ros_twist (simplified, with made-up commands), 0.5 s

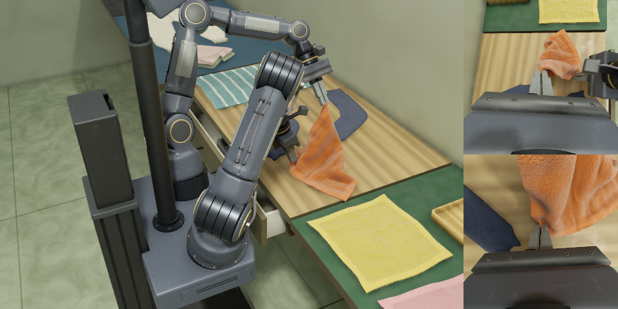R 406 75 174, 34 -5 -94, 1 -100 5, 2. L 525 101 336, 15 -57 -81, -98 -1 -18, 2. Base. Camera -197 -929 1032, 30 75 -59, 92 -39 -4

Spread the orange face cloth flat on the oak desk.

right_twist: {linear: {x: 0.071, y: -0.116, z: 0.151}, angular: {x: 0.07, y: 0.00, z: 0.83}}
right_gripper: {position: 0.001}
left_twist: {linear: {x: 0.044, y: 0.007, z: 0.049}, angular: {x: 0.12, y: -0.08, z: 0.03}}
left_gripper: {position: 0.000}
cmd_vel: {linear: {x: 0.000, y: 0.000}, angular: {z: 0.000}}
